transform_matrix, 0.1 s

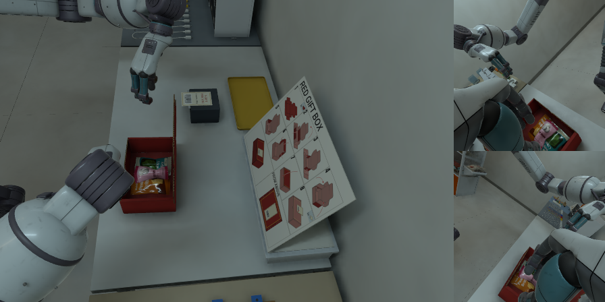R 602 -234 257, -1 8 -100, -9 99 8, 32, tips 21 32 153, 30 84 154, 6 84 154. L 686 81 278, -2 0 -100, 38 93 -1, 33, tips 22 -31 153, 30 -84 154, 6 -85 154. Base. Camera 768 -699 953, 14 62 -77, 99 -13 8
right matrix: -0.996 -0.089 -0.014 0.602 -0.090 0.993 0.076 -0.234 0.007 0.077 -0.997 0.257; gripper: 0.032; thumb: 0.021 0.032 0.153; index: 0.030 0.084 0.154; middle: 0.006 0.084 0.154
left matrix: -0.925 0.380 -0.020 0.686 0.380 0.925 -0.004 0.081 0.017 -0.011 -1.000 0.278; gripper: 0.033; thumb: 0.022 -0.031 0.153; index: 0.030 -0.084 0.154; middle: 0.006 -0.085 0.154
base: 0.000 0.000 0.000

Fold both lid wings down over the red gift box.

right matrix: -0.989 -0.149 -0.011 0.643 -0.150 0.988 0.035 -0.204 0.006 0.036 -0.999 0.270; thumb: 0.021 0.031 0.153; index: 0.030 0.084 0.155
left matrix: -0.803 0.597 -0.008 0.710 0.597 0.803 0.008 0.085 0.011 0.001 -1.000 0.275; thumb: 0.021 -0.031 0.153
